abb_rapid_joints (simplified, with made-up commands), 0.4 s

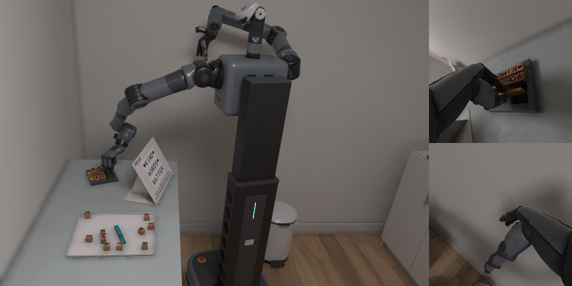R joints 103 38 -63 93 -107 95 -106, 499 86 551, 0 0 -100, 100 0 0, 96, tips 17 -13 122, 29 106 123, 6 107 125, -18 107 121. L joints 3 72 -43 71 -135 83 -47, 242 617 32, -21 9 -97, 57 -79 -20, 0, tips 17 -38 123, 24 -55 124, 6 -45 63, -14 -43 57. Torso joints 845. Base. Camera -1387 691 959, 85 -32 -42, -32 -94 8
T_ROB_R: MoveAbsJ [103.4,38.2,-62.7,92.7,-107.1,95.3,-105.8], v10, fine, tool0;
T_ROB_R: g_MoveTo 96.0;
T_ROB_R: Set_thumb [16.8,-12.7,121.9];
T_ROB_R: Set_index [29.1,106.0,123.5];
T_ROB_R: Set_middle [5.6,107.0,124.6];
T_ROB_R: Set_ring [-18.0,106.8,121.1];
T_ROB_L: MoveAbsJ [3.4,72.2,-42.6,70.5,-135.1,83.0,-47.1], v10, fine, tool0;
T_ROB_L: g_MoveTo 0.0;
T_ROB_L: Set_thumb [17.0,-38.4,123.3];
T_ROB_L: Set_index [24.2,-54.8,124.0];
T_ROB_L: Set_middle [5.6,-45.5,63.3];
T_ROB_L: Set_ring [-13.6,-43.1,56.9];
Set_torso [845.2];
Set_base [0.0,0.0,0.0];

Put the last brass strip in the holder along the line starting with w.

T_ROB_R: MoveAbsJ [103.4,38.2,-62.6,92.8,-107.1,95.4,-105.7], v10, fine, tool0;
T_ROB_L: MoveAbsJ [7.5,68.1,-44.4,64.0,-136.3,86.2,-51.8], v80, fine, tool0;
T_ROB_L: Set_thumb [19.2,-45.6,121.1];
T_ROB_L: Set_index [23.3,-48.6,121.6];
T_ROB_L: Set_middle [5.6,-45.5,63.2];
T_ROB_L: Set_ring [-13.4,-42.5,57.3];
